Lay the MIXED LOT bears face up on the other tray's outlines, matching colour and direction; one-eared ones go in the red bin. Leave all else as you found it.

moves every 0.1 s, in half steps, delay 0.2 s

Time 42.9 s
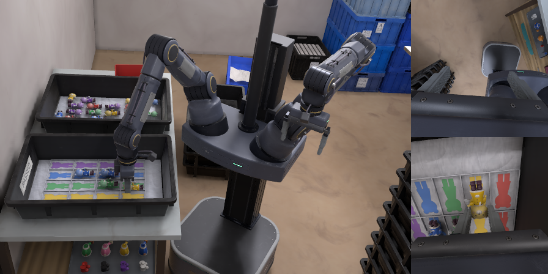C536 R457784551500600500512500401030e480666596 L596705530500600500413500550110e642648593

hold
R499510502
R499532502
R501542502
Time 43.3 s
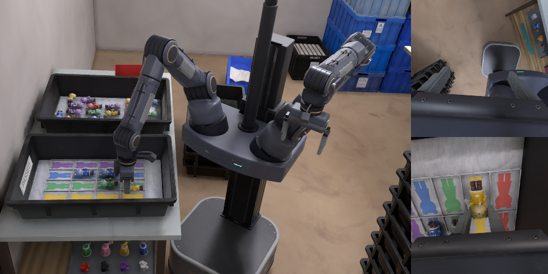C536 R457784551500600500512500401030e480666596 L596705530500600500413500550110e642648593

R501534502
R501520502500500500510
hold
hold
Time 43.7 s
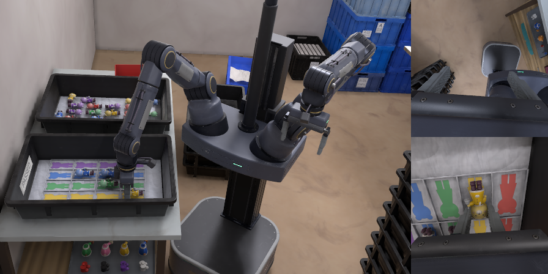C536 R457792551500600500512500401030e478670593 L596705530500600500413500550110e642648593

hold
hold
hold
R501490502e506494500
R501474502e511484507
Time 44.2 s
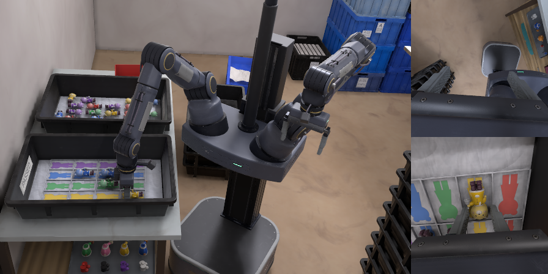C536 R457792551500600500512500401040e478671592 L596705530500600500413500550110e642648593

R500448508e514468525
R498424520500504500500e515452543
R494412544500516500500e517440564
R490416576500530500500e520436580
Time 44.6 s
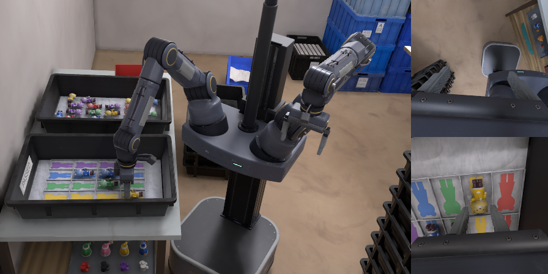C536 R456783553500600500510500401040e481664598 L596705530500600500413500550110e642648593

R486432605500548500500
R486446619500564500500
R485462628502574499500
R484472632502580499500
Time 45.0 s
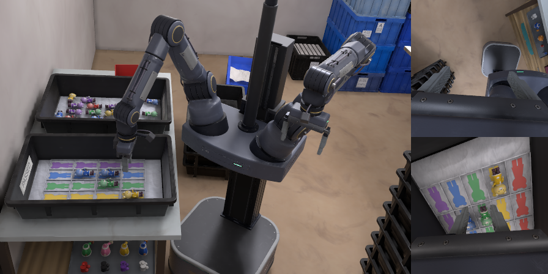C536 R454768572500600499478499402040e485652616 L596705530500600500413500550110e642648593

R482478635500582500500
R482484635500582500500
R482488635502580499500
R483492631502580499500e514490575
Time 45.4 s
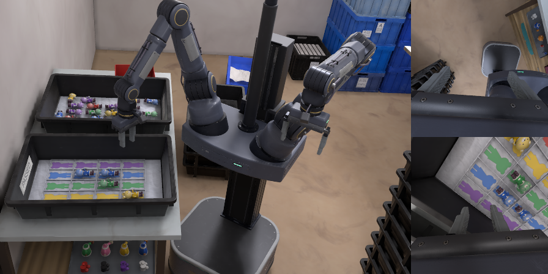C536 R450763600500600499428499431040e488645635 L596705530500600500413500550110e642648593

R483494631502580499500
R482496635502580501500
R482500633502578501500
R484502632502580499500
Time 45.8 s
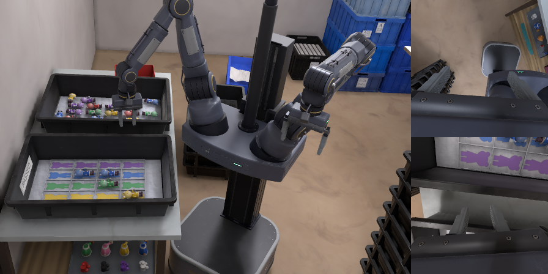C536 R447762628500600499402500483040e491644653 L596705530500600500413500550110e642648593

R482502633502582499500
R481502631502578501500
R484506626502576499500
R486508611502566499500e456500411
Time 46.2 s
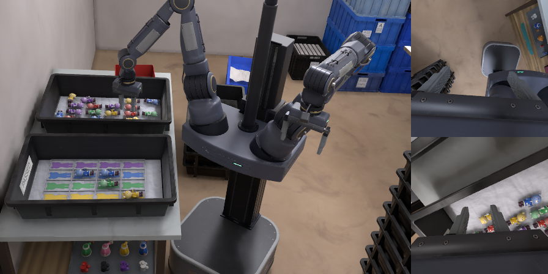C536 R443762656500600499408501540040e494645664 L596705530500600500413500550110e642648593

R482508599502560501500e438514419
R486514598502560501500
R487516602502562499500
R487522608500564500500
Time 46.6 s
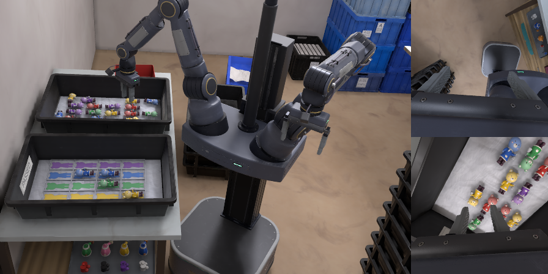C536 R440764678500600500437500577040e482647648 L596705530500600500413500550110e642648593

R485532615500562500500
R489544614500556500500
R490556599501540502500
R495558573501524502500
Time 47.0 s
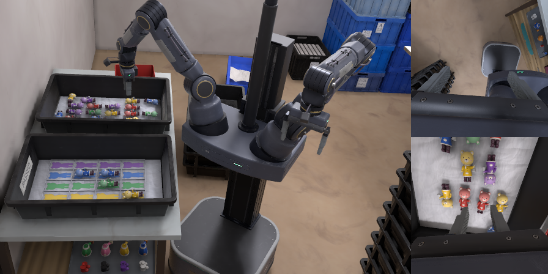C536 R437771701501600499476501597040e461660649 L596705530500600500413500550110e642648593

R498550540502512501500
R501536516e474532510
R501516504
R502504501500500500500
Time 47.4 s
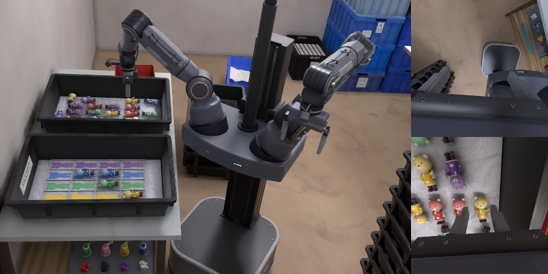C536 R435782711500600500487500599040e452671655 L595705530500600500413500550110e642648593

hold
hold
R501520502500498500500
R501542502
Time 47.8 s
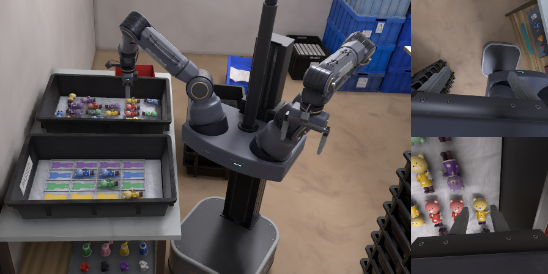C536 R435783711500600500487500599040e451672655 L595705530500600500413500550110e642648593

R501548502
R500536500501500502485
R502520499
hold
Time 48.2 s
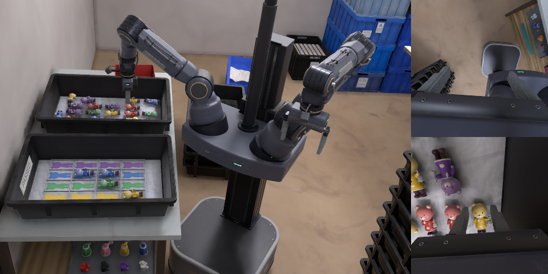C536 R435792712500600500487500599040e447678658 L595705530500600500413500550110e642648593

hold
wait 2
R502496499500500500492
R500482500
R500460500
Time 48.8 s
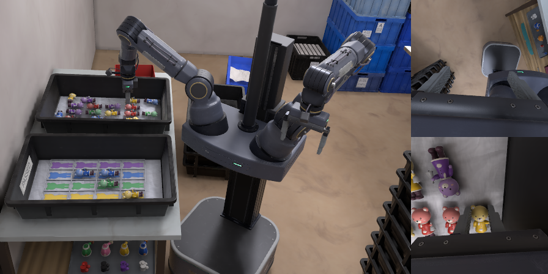C536 R435792712500600500487500599030e447678658 L595705530500600500413500550110e642648593

R501428502500508500500
R502402506500520500500e535450471
R503382516500548500500e534454469
R503380530499572498500
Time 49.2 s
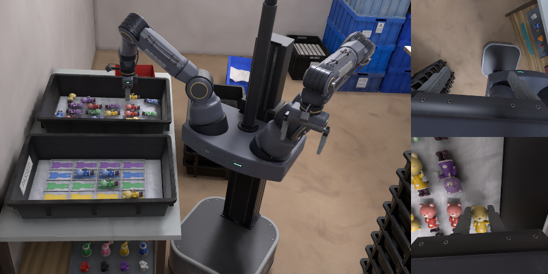C536 R435782712500600500491500600030e453670655 L595705530500600500413500550110e642648593

R502406556499578498500
R503446579500574500500
R501476606500580500500
R501494627500588500500
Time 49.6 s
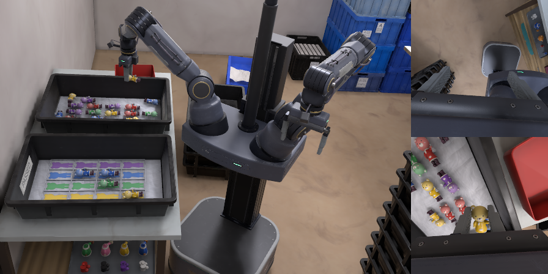C536 R435760720500600500538500593030e454668655 L596705530500600500413500550110e642648593

R504508637500592500500
R505518634502590501500e479596604
R504538616502578501500
R501554587501558502500
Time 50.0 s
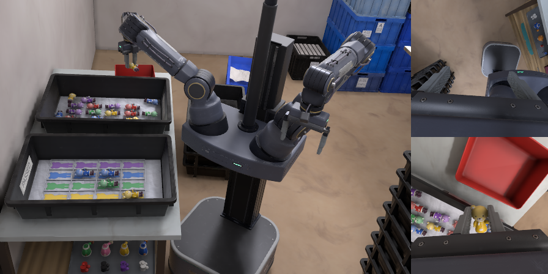C536 R436760747501600499586500551030e447687675 L595705530500600500413500550110e642648593

R502554554501536502500
R501544523
R499524504502502501500
hold
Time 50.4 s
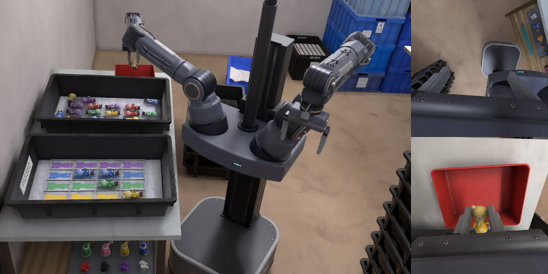C536 R436770763500600499598500517030e448699687 L596705531500600500413500550110e642648593

hold
hold
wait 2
R502518499500502500500
R504542501
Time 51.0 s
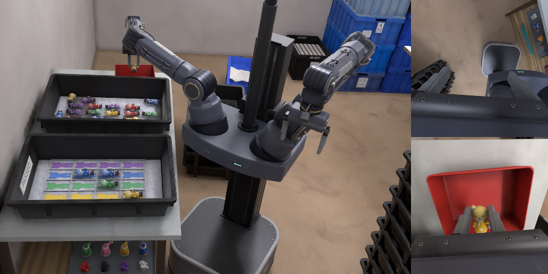C536 R436772763500600500599500517030e448699687 L595705531500600500413500550110e642648593

R504562501500504500500
R504570501e491544505
R504564499
R502552499
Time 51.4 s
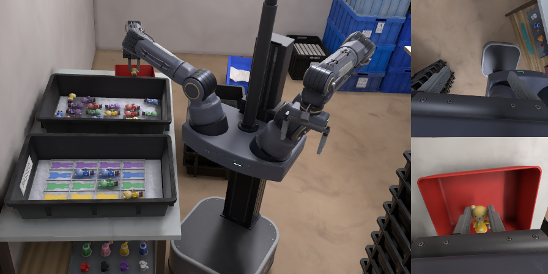C536 R436782763500600500599500515030e447706688 L596705531500600500413500550110e642648593

R502534499
R502524499501500502510
hold
R502502499500500500500
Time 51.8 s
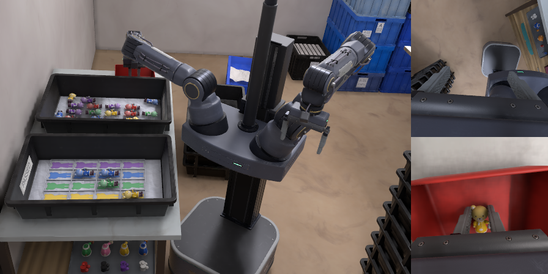C536 R437792763500600500599500515030e446711689 L595705531500600500413500550110e642648593

hold
hold
hold
R499494498
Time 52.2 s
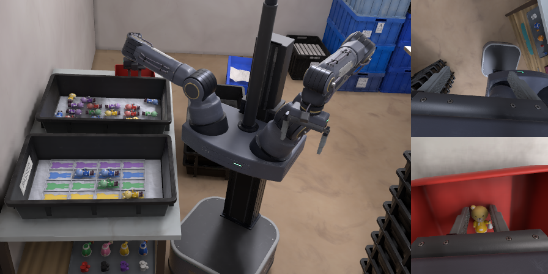C536 R437793763500600500599500515040e446711689 L595705531500600500413500550110e642648593

R499480498
R501458498
R505428494500496500500
R510404486500488500500
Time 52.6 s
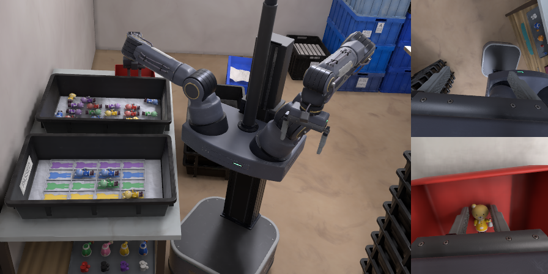C536 R436789763500600500599500515040e446709689 L595705531500600500413500550110e642648593

R523392466502468499500e499420450
R540394440504450499500
R553422413506440498500
R567448396505436496500
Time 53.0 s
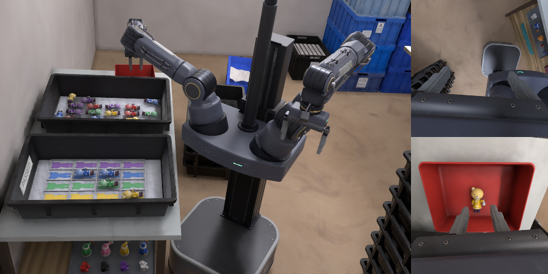C536 R441769756500600502593499536040e447692679 L596705531500600500413500550110e642648593

R572474386505436494500e534398404
R577488383505434494500e550400412
R572498386504438493500
R568504394504442493500
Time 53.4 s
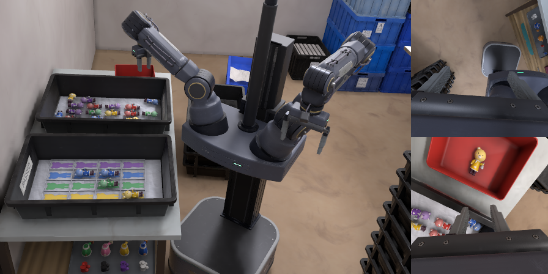C536 R455761734500600506568495573040e454669660 L596705530500600500413500550110e642648593

R553520419502450493500
R539542442500458494500
R523570466503462495500
R511588482503468495500e464534532
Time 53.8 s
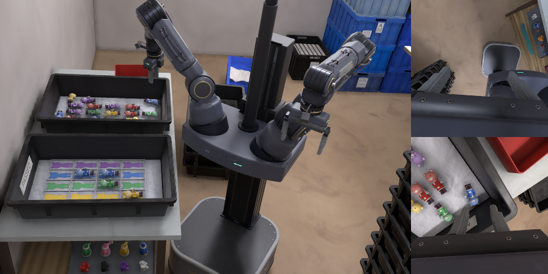C536 R467766716501600509536491593040e467656652 L596705530500600500413500550110e642648593

R506576494501482498500e457542532
R503554497499492498500
R502526499
hold
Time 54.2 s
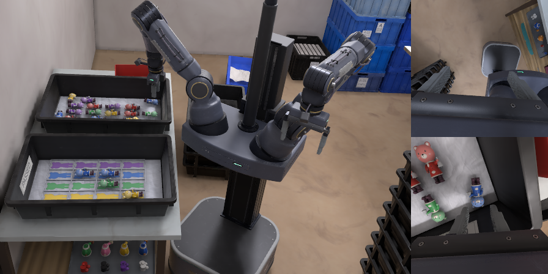C536 R468782714502599510521490597040e460663658 L595705530500600500413500550110e642648593

hold
hold
R501522502
R499544502501502502500
R501548502
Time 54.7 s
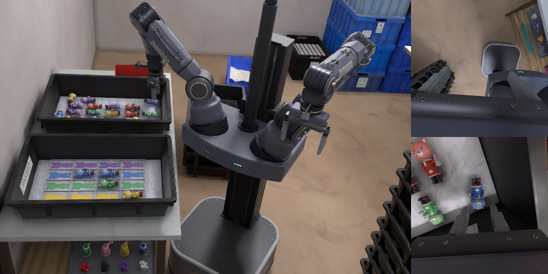C536 R468783714502599510521490597040e458665660 L596705530500600500413500550110e642648593

R502538499500500500485
R502522499
hold
hold
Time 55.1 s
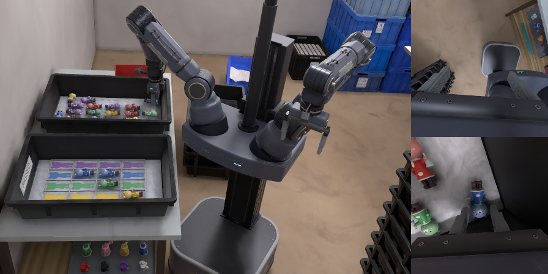C536 R468792714502599510521490597039e455670664 L596705530500600500413500550110e642648593

R500496500
R500482500
R500462500500500500492
R500434492500496500500
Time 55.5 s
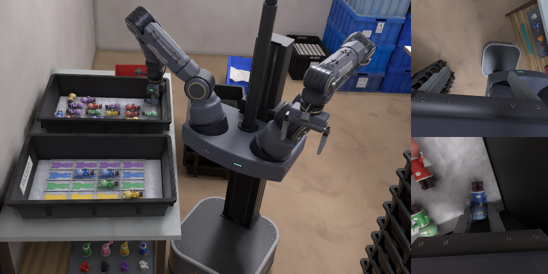C536 R468792714502599510521490597030e455669664 L596705530500600500413500550110e642648593

R498418480500492500500
R498428465499482498500
R497448455499474496500e580438474
R495456449497468497500e595436490
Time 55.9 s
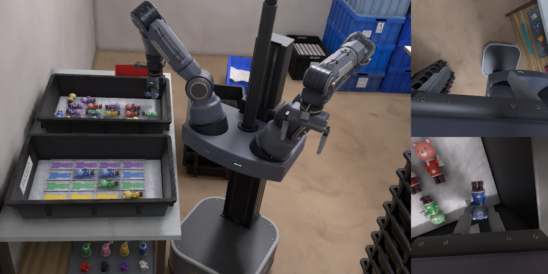C536 R467778711502599510517489598030e466657655 L596705530500600500413500550110e642648593

R495458449497468497500e612442510
R498470451497468497500e615452536
R499482454497466497500e615470563
R495486457499464496500e601484563
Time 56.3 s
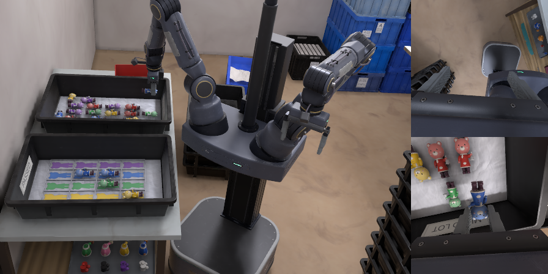C536 R466769701502600509495491599030e488645657 L596705530500600500413500550110e642648593

R496486459499466496500e575496548
R494484460499466498500e558498533
R493484442499452496500e549498523
R491482409496428495500e542502521
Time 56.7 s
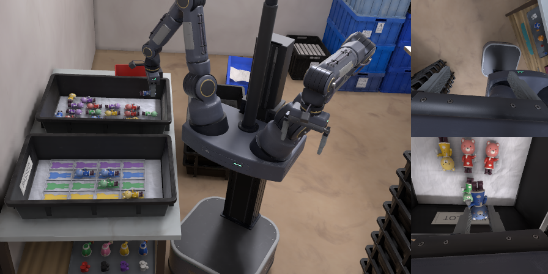C536 R465766691502600508470493595030e506643668 L596705530500600500413500550110e642648593

R488482385496412493500e532504524
R486486379494406494500e509508522
R485490375494404494500e484508517
R487494374494406495500
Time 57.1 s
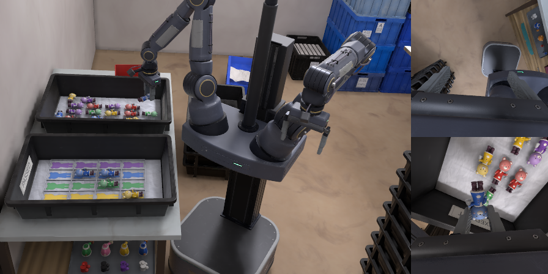C536 R463763672501600507425496567030e511644673 L596705530500600500413500550110e642648593

R486498372494404495500
R486500377494406495500
R484500373494404495500
R485500375493406498500
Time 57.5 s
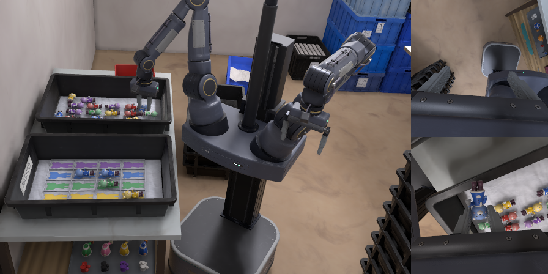C536 R460762646501600505400501503030e501645670 L596705530500600500413500550110e642648593

R487500374493404498500
R488500376495406497500
R487502374495404497500
R486508377496406499500
